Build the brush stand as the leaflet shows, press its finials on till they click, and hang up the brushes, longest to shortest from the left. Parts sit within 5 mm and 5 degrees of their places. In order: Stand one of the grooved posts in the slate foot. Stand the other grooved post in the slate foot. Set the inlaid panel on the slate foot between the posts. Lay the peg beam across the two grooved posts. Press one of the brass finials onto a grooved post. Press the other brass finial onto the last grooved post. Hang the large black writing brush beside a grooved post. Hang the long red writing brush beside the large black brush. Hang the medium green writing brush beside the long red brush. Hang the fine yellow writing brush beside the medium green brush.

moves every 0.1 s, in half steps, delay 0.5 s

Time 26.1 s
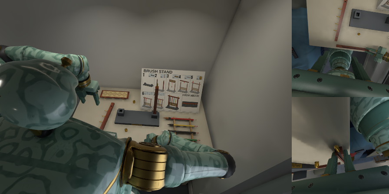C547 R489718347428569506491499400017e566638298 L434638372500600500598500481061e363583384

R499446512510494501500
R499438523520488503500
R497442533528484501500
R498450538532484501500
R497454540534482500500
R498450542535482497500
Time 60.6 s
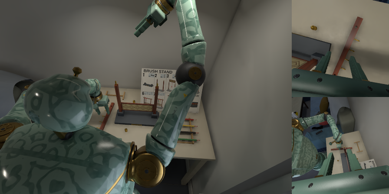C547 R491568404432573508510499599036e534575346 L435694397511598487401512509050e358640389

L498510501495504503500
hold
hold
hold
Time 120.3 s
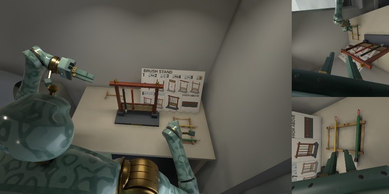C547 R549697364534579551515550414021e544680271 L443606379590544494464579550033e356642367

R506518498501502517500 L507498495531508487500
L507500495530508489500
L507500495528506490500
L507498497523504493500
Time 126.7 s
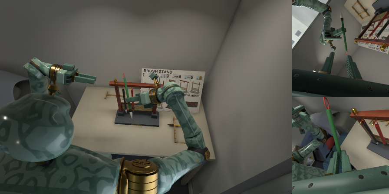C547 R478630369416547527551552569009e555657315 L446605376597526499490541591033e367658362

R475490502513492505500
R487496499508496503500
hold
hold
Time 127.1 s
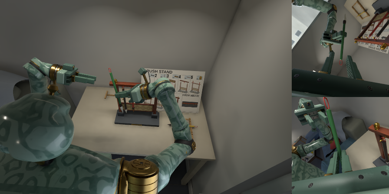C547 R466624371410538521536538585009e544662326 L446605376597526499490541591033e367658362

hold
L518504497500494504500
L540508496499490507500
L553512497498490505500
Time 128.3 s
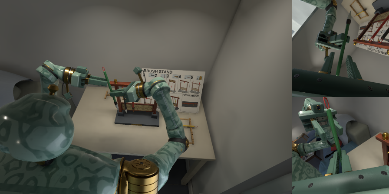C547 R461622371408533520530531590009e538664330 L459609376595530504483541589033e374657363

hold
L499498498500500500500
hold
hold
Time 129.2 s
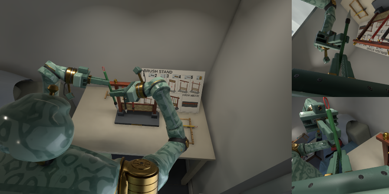C547 R461622371408533520530531590009e538664330 L460609376595530505482541590009e376658363

R531486491
R552482489497502499500
R566484487490508498500
R569492488483514496486 L506506500501498502500
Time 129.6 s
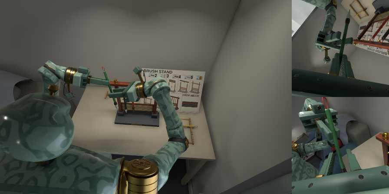C547 R461622371408533519530531590034e538664330 L460609376595530505483541589009e376658363

R563506491478520494500 L516520502504492505500
R560518494476524495500 L530542505509486507500
R559526495474526496500 L545568509514480512500e532538473
R559532495474526496500 L555582512513476516500e541544468
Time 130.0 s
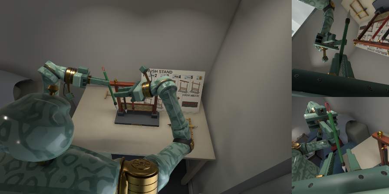C547 R469619370408534520532533589034e542662328 L460609376595530505483541589009e376658363

R559536495474526496500 L560588514513472516500
R557538496475526497500e524496442 L556588515515474515500
R558542498475528497500 L555588518516474517500
R558544498477530497500 L557586522514474518500
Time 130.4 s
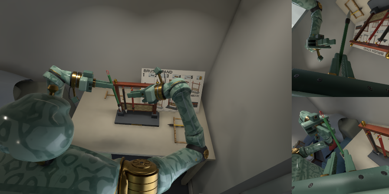C547 R484621368413541529546545576020e554657317 L464616377594533513475536590009e378660361

R560546499478530499500 L558586525514472518500e543522467
R558548499478530500500 L552578530514474518500e542516471
R558550499480530500500 L543566536511476517500
R558550498480532500500 L533550536511480515500
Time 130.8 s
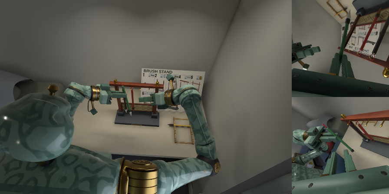C547 R496630367421549537560557556020e561655303 L477635380585541534455523586009e387669354

R556550498480532500500 L522528532509484511500
R556554500481532501500 L512512523505490507500
R556554500484532502500 L503504512
R556554500484532502500 L499500503
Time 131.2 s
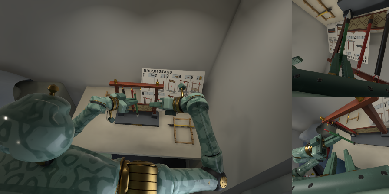C547 R509640367430555545570564531020e563656291 L489653387570547553437507577009e395674347

R556554500484534502500
R555554503484534504500
R555556503486534504500
R554556504486534504500e477528481
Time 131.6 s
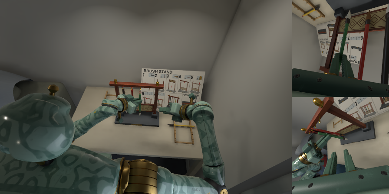C547 R522651367441561552574568504020e562660281 L493658393561549562429499571009e401672347

R554554504487536505500e475530487
R554554504489536505500
R552556504492536506500
R550556505492536506500
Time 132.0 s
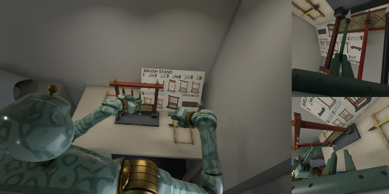C547 R534663367452566558569569478020e558665275 L493658393561549562429499571009e401672347

R550556505492536508500
R547554509494536507500
R547554509494536507500
R545554509496536506500e467532509
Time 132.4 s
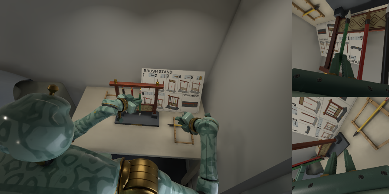C547 R546675368466569563557569455020e553671271 L493658393561549562429499571009e401672347

R542554513499536507500e462536514
R539552516499538509500e464532517
R537550517499538507500e465528519
R532546519500534506500
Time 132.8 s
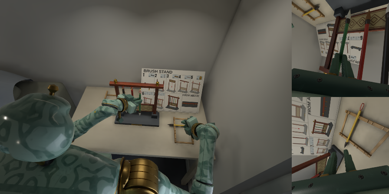C547 R557688370479571567539569439020e548677270 L493658393561549562429499571009e401672347

R524540520502532506500
R515532520502526506500
R508522518502520506500
R504512514502512504500
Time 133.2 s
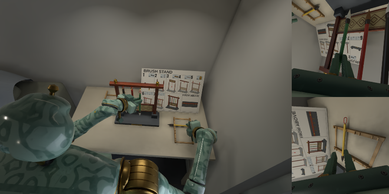C547 R566700372493572569516569430020e541683272 L493658393561549562429499571009e401672347

R500504506502506499500
R500498500
hold
hold
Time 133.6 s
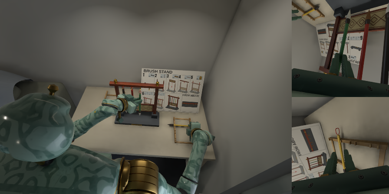C547 R571708377504571570497570429020e534688277 L493658393561549562429499571009e401672347

L499500509503498501500
L500500515506496500500
L501500517
L501498517
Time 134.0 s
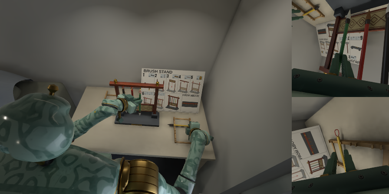C547 R571709378507570571494571430020e532689278 L493658393561549562429499571009e400672347

L500498520
L501498519
L501500517
L502502514
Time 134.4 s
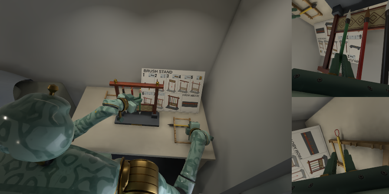C547 R571709378507570571494571430020e532689278 L493659395560547564428497569009e400671347

L499502509
L500502504
L501502502
L500502500
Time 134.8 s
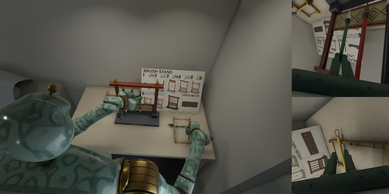C547 R571709378507570571494571430020e532689278 L494658400560547564428497569009e400669349

hold
hold
hold
R501510508498502501500 L499500498500500500511
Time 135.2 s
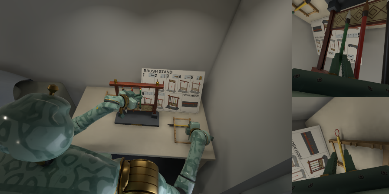C547 R571709378507570571494571430020e532689278 L494659402560547564428497569009e400669350

R501522519 L498498496
R500528526e489508526 L485488485
R500528526e487508527 L471474471
R500518520 L457452464
R501510513 L449432465500500500511e500506494
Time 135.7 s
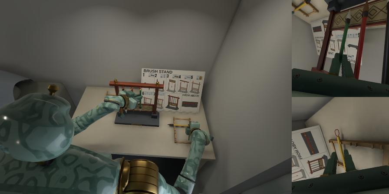C547 R571709378507570571494571430020e532689278 L494660402560547564428497569009e399669350

R500506504 L450420480
R500502500500500500480 L454410493e509470522
L457404505e499446544
L461402510e495432550
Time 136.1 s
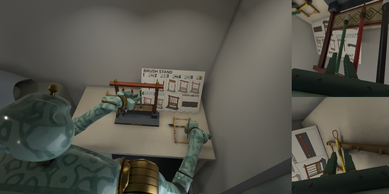C547 R572715383507571570493570429020e531690283 L491657398560547564428497569020e398670349

L462400512
L462402512e497428540
L466412512e485424541
L470422511
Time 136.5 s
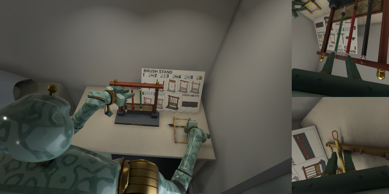C547 R572716385507571570494570429008e531690285 L480641393561547564428497570031e399668351

L475438508
L483456505
L490476502
hold
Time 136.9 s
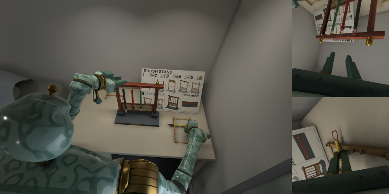C547 R572716385507571570494570429008e531690285 L472620396560547564428497569031e398654360

hold
hold
R500482500
R499460498
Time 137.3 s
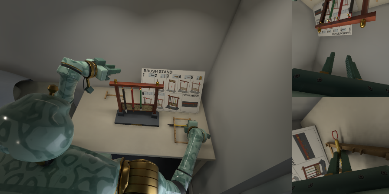C547 R572716385507571570493570429008e531690285 L466606398560547564428497569031e396642365

R494430496503500492500
R485406495506498482500e508494492
R472398495505496476500e504498494 L499498498
R459400495506496474500e503498497
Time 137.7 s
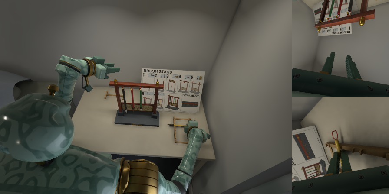C547 R572716384507571570493570429008e531690285 L466605398560547564428497569031e396642366

R449408497505496470500e499500503
R443414498504496468500e496502510
R435424501503496466500
R431434505502496464500
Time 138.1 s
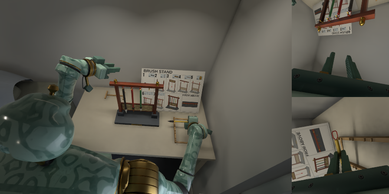C547 R570700384513568572500572431008e533689284 L466605398560547564428497569031e396642365

R430444508502496462500
R431452507502496462500e481508532
R433460506501496465500e478508531
R434464508501496465500e479506533
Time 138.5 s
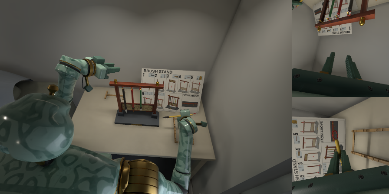C547 R558681383526562574518572434008e533689284 L466605398560547564428497569031e396641365

R434470508500496463500
R436476507498496464500
R438478508498496464500
R441482510498496464500
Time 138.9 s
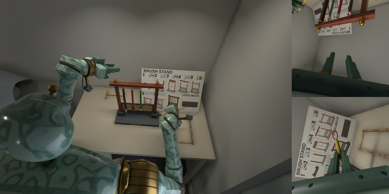C547 R544670384540552576539565435008e530690289 L466605398560547564428497569031e396641366

R443484509498496464500
R446486505498498464500
R450484506498498464500
R453484507499498466500
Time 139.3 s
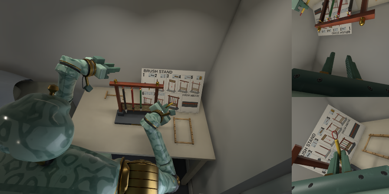C547 R530663386550540577557551436008e526691296 L466605398560547564428497569031e396641366

R456486508500498463500
R463486509500498463500
R470486512499500468500
R476490515499500472500
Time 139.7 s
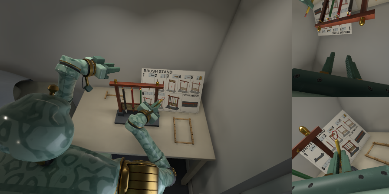C547 R518660387558526577570532436008e523691302 L466605398560547564428497569031e396641366

R485494515500500478500
R493496514499500483500
hold
R498498501
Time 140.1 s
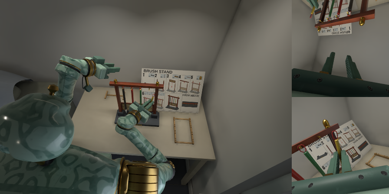C547 R509657389563510577576512436008e522689308 L466605398560547564428497569031e396641366

hold
hold
R502500506
R503500512502500499500
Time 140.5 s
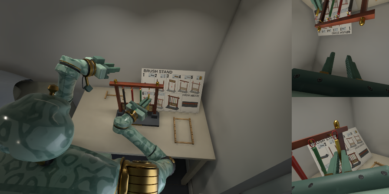C547 R506656393564501577577500436008e523687312 L466605398560547564428497569031e396641366

R502500516
R501498517
R501498519
R501500519
R502500516
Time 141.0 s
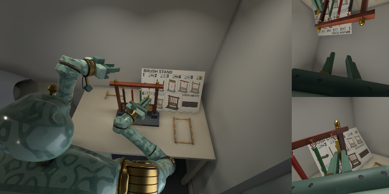C547 R506656393564501577577500436008e523687313 L466605398560547564428497569031e396641366

R501500513
R499504509
R500506504
hold
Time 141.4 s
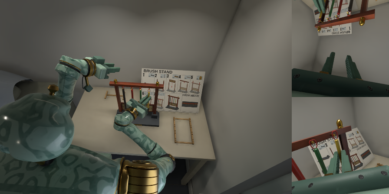C547 R506656397564500577577500436008e523686315 L466605398560547564428497569031e396641366

hold
R500500500
hold
hold
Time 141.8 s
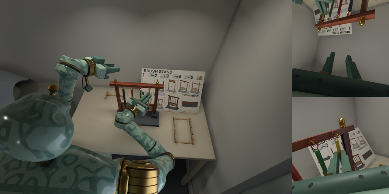C547 R507657400564500577577500436008e523685317 L466605398560547564428497569031e396641366

hold
R499498498500500500510
R499498498500500500508
hold
hold
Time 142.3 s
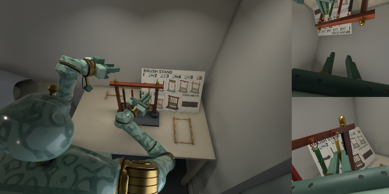C547 R507657401564500577577500436008e523685316 L466605398560547564428497569031e396641366

R494500490
R481500475
R476498454
R481498430500502500500
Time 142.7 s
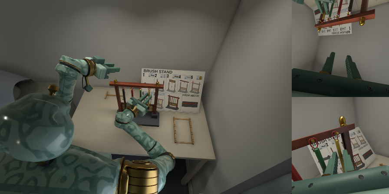C547 R507657401564500577577500436016e523685317 L466605398560547564428497569031e396641366

R514496431498502501540e515512457
R558496452499502503540e555492455
R591496473501502502540
R601498488500502500511
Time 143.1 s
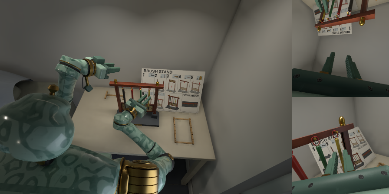C547 R504657397564500577577500436016e522686316 L466605398560547564428497569031e396641366

R602498496
R602498501
R599498504
R600498506
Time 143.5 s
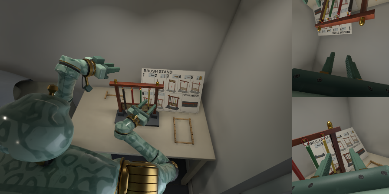C547 R511657385564501576576500436057e526688307 L466605398560547564428497569031e396641365

R599500504e569424458
R599500504e564416460
R600500506e556412463
R600500506500500500500
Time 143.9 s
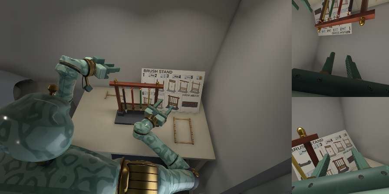C547 R533657385565501576576500435060e545679296 L466605398560547564428497569031e396642365

R597502503
R587500500500500500500
R571500498
R554500499499500498500
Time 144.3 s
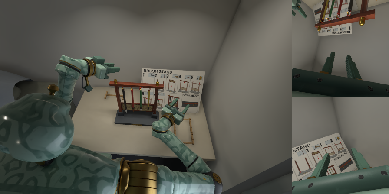C547 R555657386565501576576500435060e560662287 L466605398560547564428497569031e396642366

R533500497
R514498498500500500500
hold
hold
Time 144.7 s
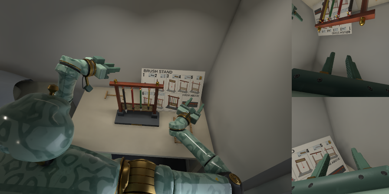C547 R575657387564501576576500436060e568644281 L466605398560547564428497569031e396642365

hold
hold
hold
hold
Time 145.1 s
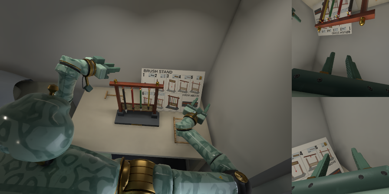C547 R581657387564501577577500436060e570636280 L466605398560547564428497569031e396641365

hold
hold
hold
hold
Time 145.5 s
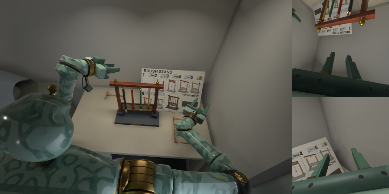C547 R581657387564501577577500436060e570637280 L466605398560547564428497569031e396641365

hold
hold
hold
hold
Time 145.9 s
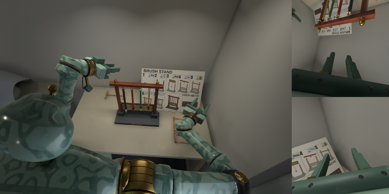C547 R581657387564501577577500436060e570637280 L466605398560547564428497569031e396641365

done
